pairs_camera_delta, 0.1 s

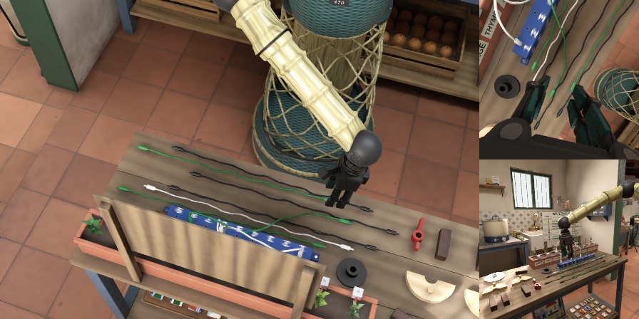R 260 92 1528, -13 51 85, 10 -84 53, 44. Base. Camera 2308, 0 -52 -85

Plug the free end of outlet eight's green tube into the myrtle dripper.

position x=+35 y=+23 z=+11 rotation rx=-1.0 ry=+8.5 rz=+3.2 | base forward=+0 left=+0 turn_left=+0.0
